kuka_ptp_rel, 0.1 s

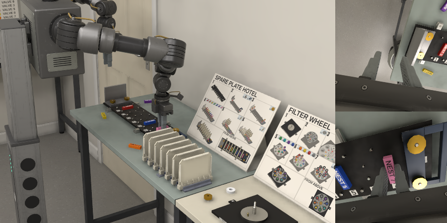R joints 79 20 -114 96 -63 -13 -23, 470 -161 43, 0 0 -100, 14 -99 0, 15. L joints 103 61 -117 126 -74 -4 -20, 395 392 197, 0 0 -100, 13 -99 0, 40. Torso joints 882. Base. Camera -341 -2093 947, 37 85 -37, 92 -40 0

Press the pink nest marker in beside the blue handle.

R: GRIP(0.0)
L: PTP_REL {A1 -0.01, A2 0.03, A3 -0.01, A4 -0.03, A5 0.01, A6 0.00, A7 -0.07}
